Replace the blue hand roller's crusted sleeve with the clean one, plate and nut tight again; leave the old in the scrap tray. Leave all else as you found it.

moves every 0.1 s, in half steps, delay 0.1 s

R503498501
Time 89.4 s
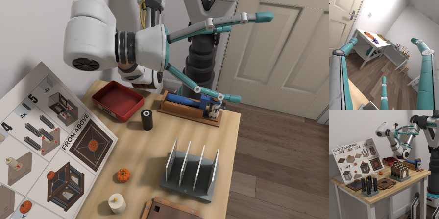C550 R536566343600507507508489401175t500404700i583548700m417548700e484629398

B499503497
B496511490
B493523480
B490535470
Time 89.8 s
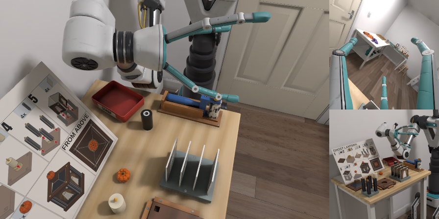C550 R535566344600506505506489401175t500404700i583548700m417548700e485629399

B488546462
B486554455
B484559450
B483561446
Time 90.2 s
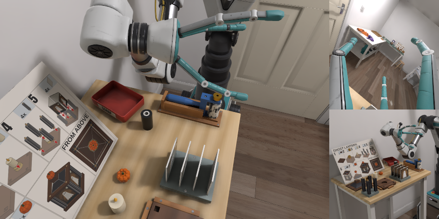C550 R543566344600507493494489401175t500404700i583548700m417548700e497629405

B483563445
B484562446
B484559448
B486554453
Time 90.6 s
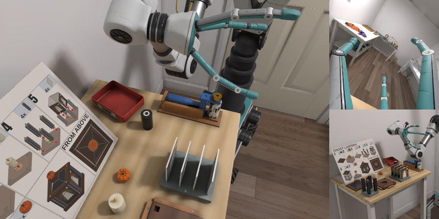C550 R550566345597507477478490403175t500404700i583548700m417548700e514629412

B487546460
B490537468
B492526477
B496515487
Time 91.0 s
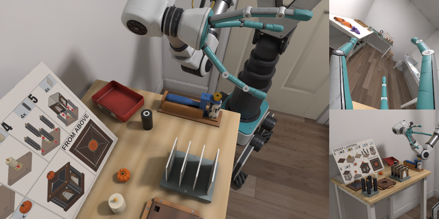C550 R555566345594507466467490406175t500404700i583548700m417548700e528629416

hold
hold
hold
hold
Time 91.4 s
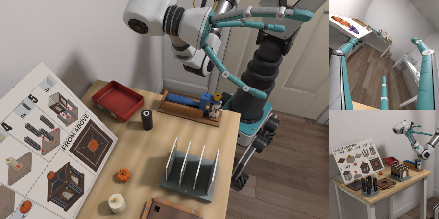C550 R555566345593507465466490407175t500404700i583548700m417548700e530629417

hold
R506498499
hold
hold
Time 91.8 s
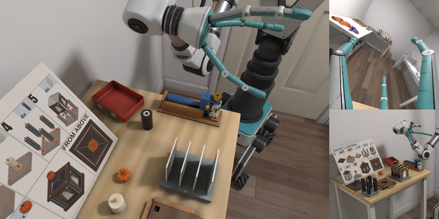C550 R555566345593507465466489407175t500404700i583548700m417548700e530629416

hold
hold
R498508510504502518500t500505500i496498500m504498500e450490521
R492518521508504536500t500510500i491495500m509495500e401478543
R484530533512508554500t500512500i490494500m510494500e355458568
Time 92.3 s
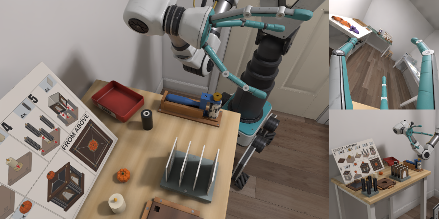C550 R556567345593509465466489407175t500405700i582547700m418547700e529629417

R480540542513508562500t500511500i491495500m509495500e340440582
R480548549515510570500t500511500i491495500m509495500e337416592
R479556551517510576500t500511500i491495500m509495500e346396592
R480560553517510580500t500511500i491495500m509495500e362376587
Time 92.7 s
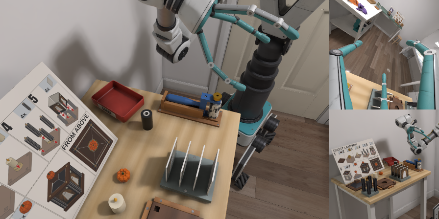C550 R551576351583543463466484407146t500421700i569540700m431540700e503620430

R480564553518510582500t500511500i491494500m509494500e382364578
R482564552517512580500t500511500i490494500m510494500e403356566
R484564551516512578500t500511500i490494500m510494500e425354552
R487560548514510575500t500511500i490495500m510495500e445356534
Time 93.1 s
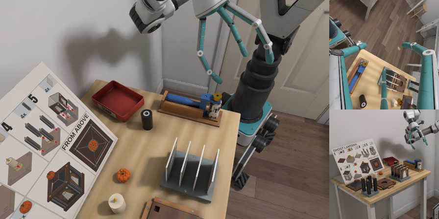C550 R545589361550579465469479407117t500436700i557532700m443532700e482597443

R489554543514510573500t500511500i490494500m510494500e466358513
R492546535510508566500t500510500i490494500m510494500e485368496
R495536528509508558500t500506499i492496499m508496499e497386484
R498522519506506537500t500522496i473485495m527485495e501426488
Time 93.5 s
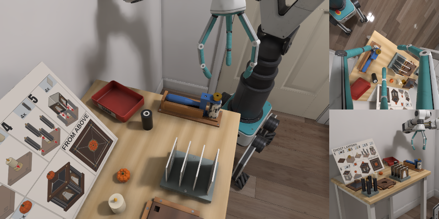C550 R540600368510595470474474407088t500451700i544525700m456525700e475573446

R500510509t500503500i496498500m504498500e502464495
Rt500495501i506503501m494503501
hold
hold
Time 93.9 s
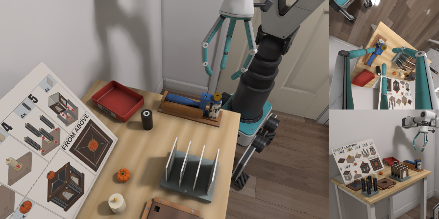C550 R539603371493596473476472407068t500458699i534520699m466520699e475563444

hold
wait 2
R507498501
hold
hold
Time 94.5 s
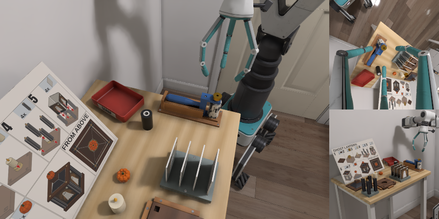C550 R539603371493596473476472407080t500454699i540523699m460523699e475563444

hold
hold
R504504494504524494500t500505500i496498500m504498500e498474505
R501510488509550485500t500511500i491495500m509495500
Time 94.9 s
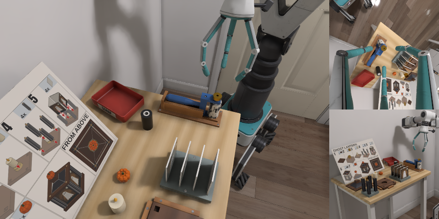C550 R539603371494596473475472407080t500454699i540523699m460523699e476563443

R501518482512578479500t500512500i490494500m510494500e503478492
R500524480513594476500t500512500i490494500m510494500
R500528480513604476500t500505500i495497500m505497500
R500528480517608479500t500505499i494497499m506497499
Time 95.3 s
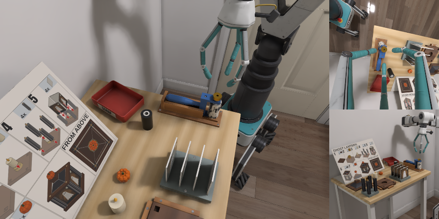C550 R539607369495598482434484427052t500469699i528516699m472516699e477559441

R501528482516610482500t500502500i498499500m502499500e511494480
R500526485518606485500t500504500i496498500m504498500e510472484
R501522488516598491500t500502500i497498500m503498500e507470490
R501518493515584493500t500507499i491494498m509494498
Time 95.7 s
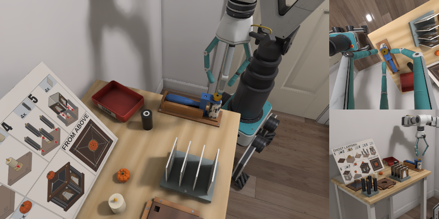C550 R539612367499600495402498480043t500473699i524514699m476514699e479558437

R502512495509556496500t500501500i499499500m501499500
Rt500499501
R503500501t500497501
hold
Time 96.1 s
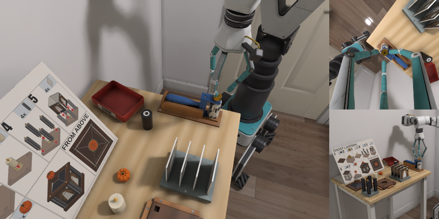C550 R538615366501600500401501512038t500474699i522512699m478512699e480555435

hold
hold
R502516499t500502500i499500500m501500500
R502534499t500506499i494497499m506497499
R499544498t500502500i499500501m501500501
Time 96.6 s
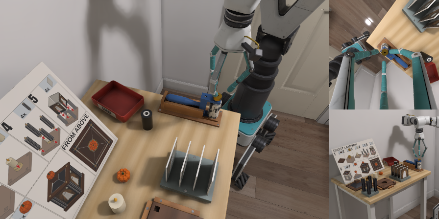C550 R538615366501600500401501512038t500474700i522513699m478513699e480555435

R499538498t500503500i497498500m503498500
R500524500t500498501i501501501m499501501
Rt500499500
R504502500
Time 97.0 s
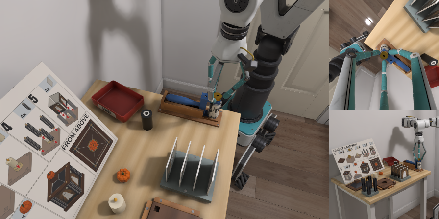C550 R538622366501600500401501511031t500478700i519511699m481511699e479560435

Rt500504500i497498500m503498500
Rt500505500i495497500m505497500
Rt500505500
Rt500505500i495497500m505497500
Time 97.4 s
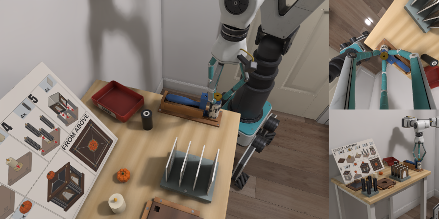C550 R538623366501600500401501512027t500480700i517510700m483510700e479560435

Rt500505500i495497500m501499500
Rt500501499i498499499m502499499
Rt500505498i493496497m508495497
Rt500509497i488493495m514492495
Rt500508498i489493496m512494496
Rm511495496
hold
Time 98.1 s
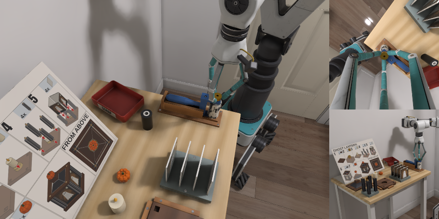C550 R538623366501600500401501512020t500484699i514509700m485508700e479560435

Ri489493496
Ri488493496m511494496
hold
Rt500508497i488493495m512494496
hold
Ri487492495
R502496499m513494495
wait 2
R503496501499454503500
R503496501499408503500
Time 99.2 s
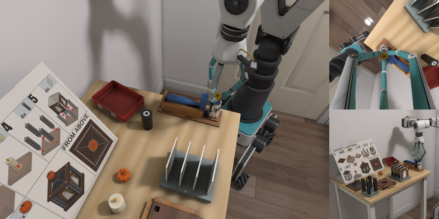C550 R538623366501600500401501512020t500484699i514508699m486508699e479560435

R503496501500372500500
R503498501500362500500t500509497m514495495e496508506
R502498499500360500500i486491494m515495495
R503496501500360500500t500510497i485491494m515494495
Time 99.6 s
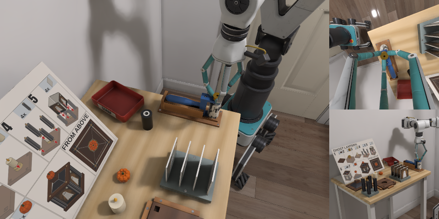C550 R538623366500600500413500451020t500484699i514509699m486508699e479561435

R503496501500360500500
R503496501500360500500
R503496501500360500500
R503496501500358500500e500508500
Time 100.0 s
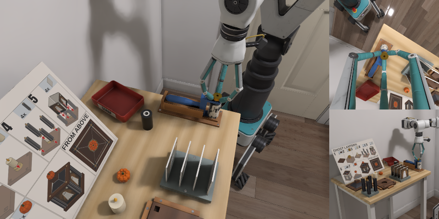C550 R538622366500600500477500403020t500485699i514509699m486508699e479563435

R504498498500358500500
R504496498500358500500
R504496500498360501500
R503496501498360501500
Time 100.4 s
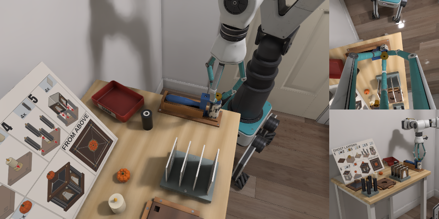C550 R538623366501600500557500418020t500484699i514509699m486508699e479565435

R503496501498360501500e499506503
R503496501501360502500m516495494
R503496501501360502500e499496503
R503498501501358502500e498478505
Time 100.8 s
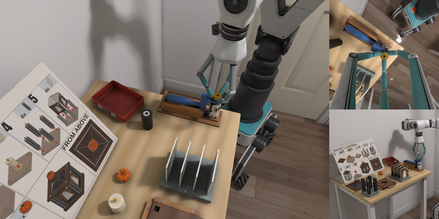C550 R538622366501600500599499486020t500484699i514509699m486508699e480566435

R503498501500358500500
R503496501500360500500e496488506
R504496498500360500500
R502496499500360500500
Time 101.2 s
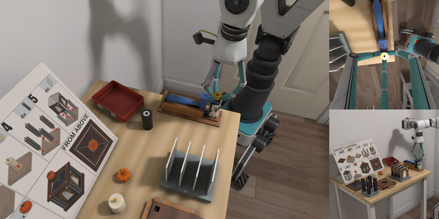C550 R538622366500600500576500564020t500485699i515508699m486509699e480564435

R504496500500358500500
R503496501500358500500e497508503
R503496501498360501500
R503498501498368501500t500507498i488493496m511496497
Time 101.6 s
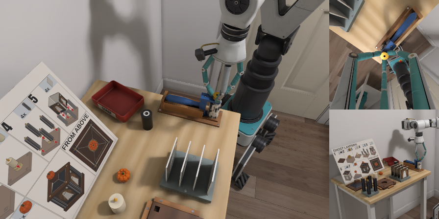C550 R538622366500600501504499600020t500485699i515509699m486509699e480565434

R503498501500404500500t500502499i496498499m504498499
R503498501500448500500t500499500i501500500m499500500
Rt500499500i501500500m499501500
R502496499500504500500t500499500i502501500
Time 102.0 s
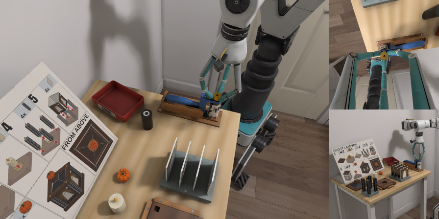C550 R538622366500600500445500584022t500483699i515509700m485509700e480566434

R502496499500546500500t500498500i502501500m499502500
R502498499500590500500t500498500e498492505
R503498501500624500500
R503498501500636500500i501500500
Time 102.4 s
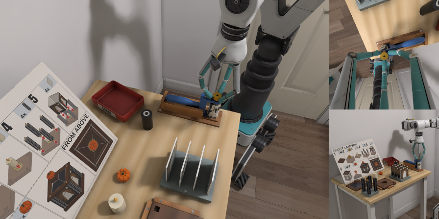C550 R538622366500600500464500593027t500481699i518510700m483511700e480566434

R503498501500640500500t500499500m499500499
R504498500500640500500m499500500e496490506
R504498500500640500500t500499501
R504498500500640500500m499500500
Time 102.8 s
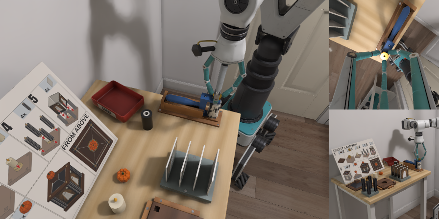C550 R538622366500600500543500590029t500480699i518510700m482511699e480564435

R503498501500640500500
R503498501502640499500t500499500
R503498501502642499500e498488505
R503498501500642500500
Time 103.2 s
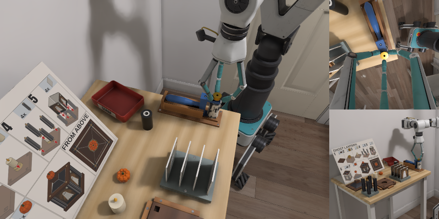C550 R538622366500600500596500529030t500479700i518510700m482511699e479563435

R502498499500640500500
R503498501500640500500
R502498499500640500500e499488503
R503498501500640500500
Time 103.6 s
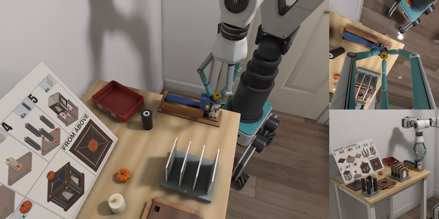C550 R538622366500600500586499449030t500478700i518510700m482511699e479561436

R503498501500640500500
R503498501500640500500
R502498499500642500500e501486502
R504498498500642500500
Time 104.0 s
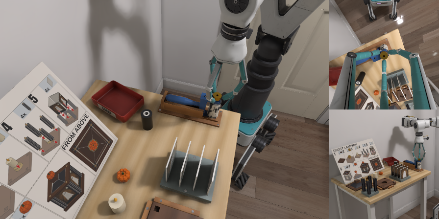C550 R538622366500600500520500402030t500478700i518510700m482511699e479558436

R504498500500642500500
R503498501500640500500
R503498501500640500500e498486505
R503496501500640500500
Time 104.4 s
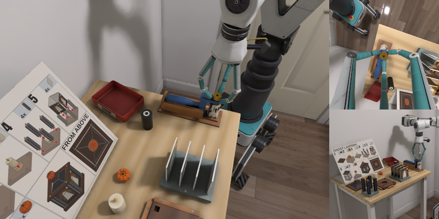C550 R538622366500600500440500420030t500478700i518510700m482511699e479556436

R503496501500640500500
R503498501500634500500t500503500i496498500m502499501
R503498501500596500500t500506500i495497500m504498501
R503498501500552500500i495497500m504497500
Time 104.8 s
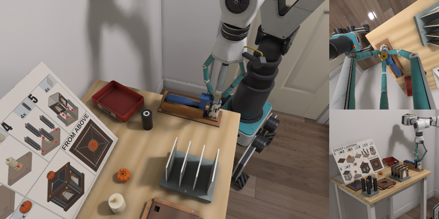C550 R538622366500600500401500489029t500479700i518510700m482511699e480553436

Rt500506500i494497500m506497500
Rt500503499i495498498m504497498
Rt500507497i490495496m509494496
Rt500511495i485492493m514491494
